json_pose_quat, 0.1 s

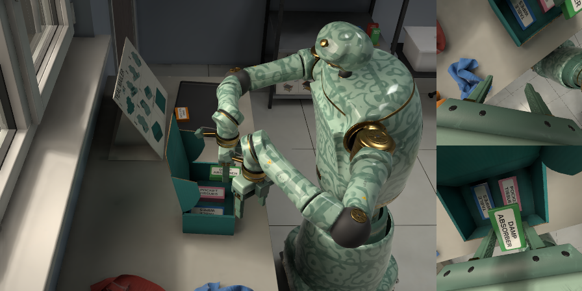R 494 80 854, -2 -1 -100, -16 -99 2, 54. L 456 298 919, 0 0 -100, -85 -53 0, 69. Base. Camera 688 1274 1941, -11 -77 -63, -99 11 4
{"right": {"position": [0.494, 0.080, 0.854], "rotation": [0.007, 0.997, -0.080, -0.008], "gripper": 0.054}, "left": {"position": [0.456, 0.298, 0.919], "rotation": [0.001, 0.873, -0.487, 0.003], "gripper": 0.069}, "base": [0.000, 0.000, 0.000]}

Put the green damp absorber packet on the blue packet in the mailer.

{"right": {"position": [0.527, 0.119, 0.841], "rotation": [0.002, 0.997, -0.079, -0.002], "gripper": 0.050}, "left": {"position": [0.455, 0.298, 0.919]}}
